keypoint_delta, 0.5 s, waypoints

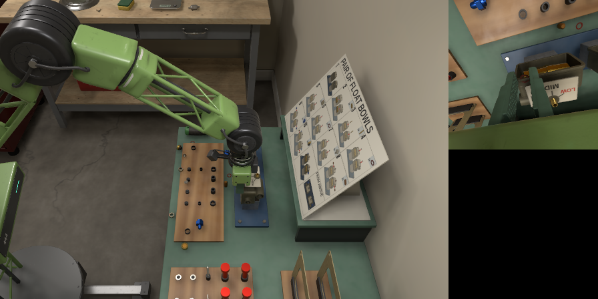R 51 864 617, 0 100 0, 0 0 100, 20. Base. Camera 1866, 1 75 67, 100 -1 0

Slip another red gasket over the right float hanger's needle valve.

R500504500500499500500499500 B500500500
